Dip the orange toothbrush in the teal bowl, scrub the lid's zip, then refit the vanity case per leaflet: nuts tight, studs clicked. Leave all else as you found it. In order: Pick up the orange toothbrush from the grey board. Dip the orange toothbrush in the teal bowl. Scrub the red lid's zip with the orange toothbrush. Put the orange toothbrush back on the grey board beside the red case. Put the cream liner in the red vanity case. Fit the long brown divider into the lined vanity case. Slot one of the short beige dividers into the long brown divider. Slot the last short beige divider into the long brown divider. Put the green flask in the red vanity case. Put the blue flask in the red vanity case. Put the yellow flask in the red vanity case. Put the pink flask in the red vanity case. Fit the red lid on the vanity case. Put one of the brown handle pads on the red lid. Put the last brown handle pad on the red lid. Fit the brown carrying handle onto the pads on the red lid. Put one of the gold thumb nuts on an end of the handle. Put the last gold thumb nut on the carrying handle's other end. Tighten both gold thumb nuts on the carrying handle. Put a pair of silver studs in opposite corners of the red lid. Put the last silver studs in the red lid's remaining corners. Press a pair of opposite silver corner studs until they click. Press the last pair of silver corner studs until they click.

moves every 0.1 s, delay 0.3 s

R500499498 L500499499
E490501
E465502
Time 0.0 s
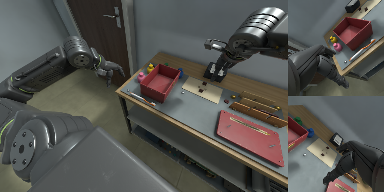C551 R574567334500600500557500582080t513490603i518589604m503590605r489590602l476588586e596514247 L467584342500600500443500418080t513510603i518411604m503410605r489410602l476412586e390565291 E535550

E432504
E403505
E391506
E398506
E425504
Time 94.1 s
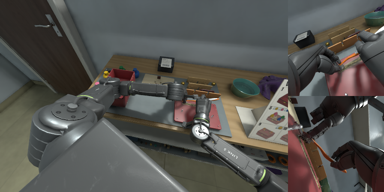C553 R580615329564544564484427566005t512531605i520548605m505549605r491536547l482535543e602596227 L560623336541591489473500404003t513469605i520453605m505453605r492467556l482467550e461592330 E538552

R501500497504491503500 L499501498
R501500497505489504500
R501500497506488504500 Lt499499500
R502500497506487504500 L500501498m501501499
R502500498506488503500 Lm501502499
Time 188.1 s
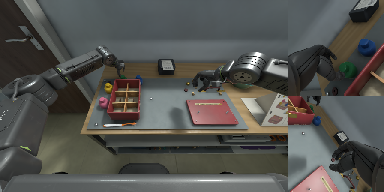C553 R566592333500600500466500594019t512524605i520555606m506555606r491534555l482533550e626542256 L464612383500600500475500403030t513490604i513432605m505463563r492467555l482467550e412565300 E500552

hold
hold
Lt500496500i500503500
L499500499t500494500i500505500
Li500505500
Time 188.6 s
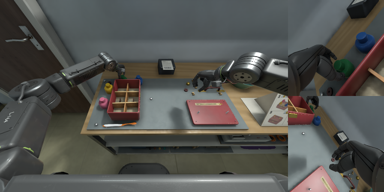C553 R566592333500600500466500594019t512524605i520555606m506555606r491534555l482533550e626542256 L464619383500600500475500403030t513490604i513432605m505463563r492467555l482467550e413568300 E500552

Lt500495500i500505500
Lt500496500i500504500
Li500504500
Lt500497500i500504500
Lt500497500i500504500
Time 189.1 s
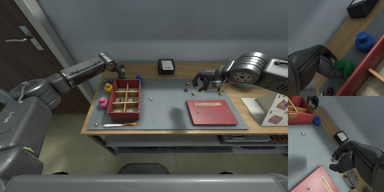C553 R566592333500600500466500594019t512524605i520555606m506555606r491534555l482533550e626542256 L464619383500600500475500403021t513484604i513437605m505463563r492467555l482467550e413568300 E500552

Lt500496500i500504500
Lt500496500i500504500
Lt500496500i500499500
Lt500497499i500504499
Lt500491498i501512497m500500497r500499498l500500499
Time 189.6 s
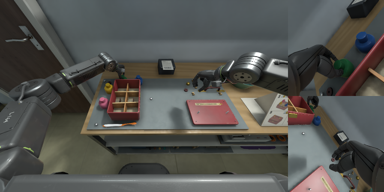C553 R566592333500600500466500594019t512524605i520555606m506555606r491534555l482533550e626542256 L464619383500600500475500403014t513480604i513442605m505463563r492467555l482467550e413568300 E500552

Lt501485495i502519494r500500497l500500498
Lt501484495l501500498
Lt502482495i503517495m500500497r500500498l501500498
Lr500500498l501499498
Lm500500497r500500498l500500498
